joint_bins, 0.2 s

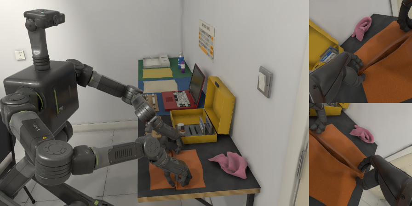R joints 83 43 -95 88 -121 45 -142, 592 -183 14, 1 1 -100, 94 34 1, 23, tips 15 32 122, 24 72 125, 6 68 124, -10 42 56, -22 42 51. L joints 63 16 -71 92 24 -89 73, 547 25 14, 1 0 -100, -99 -14 -1, 24, tips 16 -33 122, 24 -74 125, 6 -70 124, -10 -41 57, -22 -41 51. Torso joints 253. Base. Camera 677 -969 713, -17 89 -41, 98 17 -5

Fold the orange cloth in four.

128 128 128 128 128 128 128 13 128 128 128 128 126 128 128 127 128 128 128 128 128 128 128 128 128 128 128 128 128 128 14 128 127 128 128 129 128 128 130 128 128 127 128 128 128 128 128 128 128 128
